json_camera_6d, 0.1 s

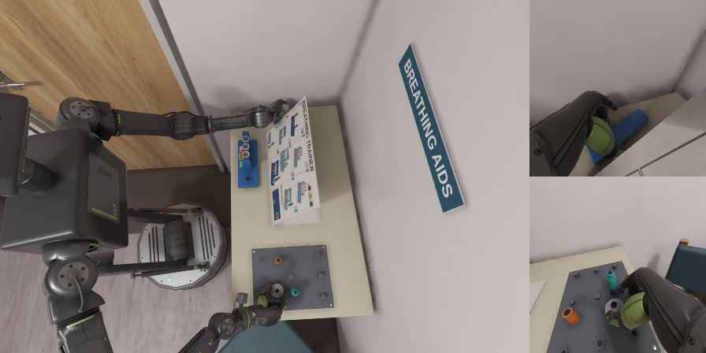R 40 396 913, 32 -29 90, 89 41 -18, 22, tips 15 21 125, 15 73 126, 6 43 74, -10 40 66, -21 39 60. L 108 -271 1201, 60 26 75, 4 93 -36, 52, tips 15 -1 125, 15 -93 125, 6 -43 75, -10 -40 66, -22 -40 59. Base. Camera 1862, -3 -36 -93
{"right": {"position": [0.040, 0.396, 0.913], "rotation": [0.319, -0.866, -0.385, 0.893, 0.411, -0.183], "gripper": 0.022, "thumb": [0.015, 0.021, 0.125], "index": [0.015, 0.073, 0.126], "middle": [0.006, 0.043, 0.074], "ring": [-0.010, 0.040, 0.066], "little": [-0.021, 0.039, 0.060]}, "left": {"position": [0.108, -0.271, 1.201], "rotation": [0.796, -0.250, -0.551, 0.044, 0.932, -0.359], "gripper": 0.052, "thumb": [0.015, -0.001, 0.125], "index": [0.015, -0.093, 0.125], "middle": [0.006, -0.043, 0.075], "ring": [-0.010, -0.040, 0.066], "little": [-0.022, -0.040, 0.059]}, "base": [0.000, 0.000, 0.000]}

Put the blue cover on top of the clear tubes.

{"right": {"position": [0.040, 0.394, 0.913], "rotation": [0.319, -0.866, -0.385, 0.893, 0.410, -0.183], "gripper": 0.022, "thumb": [0.015, 0.021, 0.125], "index": [0.015, 0.072, 0.126], "middle": [0.006, 0.043, 0.074], "ring": [-0.010, 0.040, 0.066], "little": [-0.021, 0.039, 0.060]}, "left": {"position": [0.107, -0.273, 1.201], "rotation": [0.796, -0.250, -0.551, 0.045, 0.932, -0.359], "gripper": 0.052, "thumb": [0.015, -0.001, 0.125], "index": [0.015, -0.093, 0.125], "middle": [0.006, -0.043, 0.075], "ring": [-0.010, -0.040, 0.066], "little": [-0.021, -0.040, 0.060]}, "base": [0.000, 0.000, 0.000]}
